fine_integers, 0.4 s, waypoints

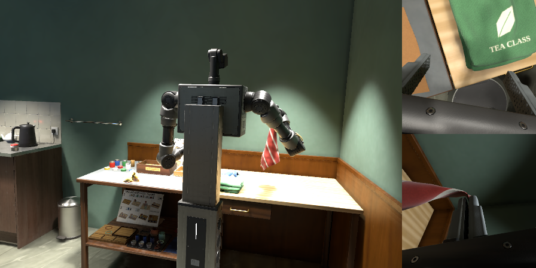R 620 -324 1342, 96 -20 -21, 21 -4 98, 2. L 394 87 1001, 38 -16 -91, -40 -92 0, 104. Base. Camera -1461 -421 1423, 95 30 -12, 31 -95 3
62046,-32435,134211,14614,11995,9631,246,39360,8709,100144,29268,-6125,6278,10403,0,0,0

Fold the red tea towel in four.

62039,-32429,134222,14611,11992,9634,556,39353,8715,100148,29266,-6125,6281,10403,2,0,1
